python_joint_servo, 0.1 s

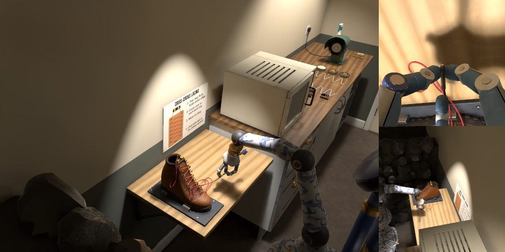R joints 26 20 10 86 -4 63 -140, 551 -165 891, 18 -6 -98, -54 83 -15, 25, tips 0 -9 147, 9 6 147, -35 21 147. Torso joints 329. Base. Camera 121 1125 2038, 38 -75 -54, -87 -48 5
arm.servo_j([0.456, 0.353, 0.173, 1.504, -0.072, 1.101, -2.435])
arm.gripper.move(0.025)
arm.move_thumb(0.000, -0.009, 0.147)
arm.move_index(0.009, 0.006, 0.147)
arm.move_middle(-0.035, 0.021, 0.147)
torso.move(0.329)
base.move(0.000, 0.000, 0.000)

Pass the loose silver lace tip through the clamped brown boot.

arm.servo_j([0.491, 0.398, 0.160, 1.486, -0.066, 1.118, -2.468])
arm.gripper.move(0.010)
arm.move_thumb(0.000, -0.007, 0.145)
arm.move_index(0.007, 0.003, 0.146)
arm.move_middle(-0.036, 0.021, 0.147)
